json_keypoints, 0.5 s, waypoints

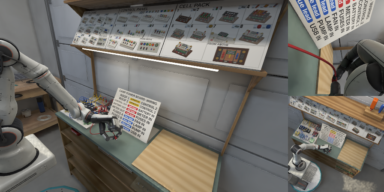R 444 -311 96, -17 -76 -63, 88 -41 25, 0, tips 24 52 154, 26 79 157, 9 63 89, -14 60 80, -31 59 72. Base. Camera 6 -764 662, 77 49 -40, 56 -83 6
{"arm": {"points": [464.5, -219.6, 171.6, 434.9, -306.7, 93.8, 452.5, -314.8, 98.8], "thumb": [24.0, 51.5, 154.1], "index": [25.9, 79.5, 156.5], "middle": [9.5, 63.5, 88.6], "ring": [-14.1, 59.7, 79.7], "little": [-31.0, 59.3, 72.1]}, "base": [0.0, 0.0, 0.000]}

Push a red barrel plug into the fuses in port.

{"arm": {"points": [494.8, -156.1, 232.9, 497.5, -223.0, 132.8, 512.4, -232.8, 141.8], "thumb": [26.1, 66.7, 147.1], "index": [28.5, 65.4, 148.5], "middle": [9.5, 63.4, 88.7], "ring": [-14.3, 60.5, 79.3], "little": [-30.3, 59.1, 72.4]}, "base": [0.0, 0.1, 0.000]}
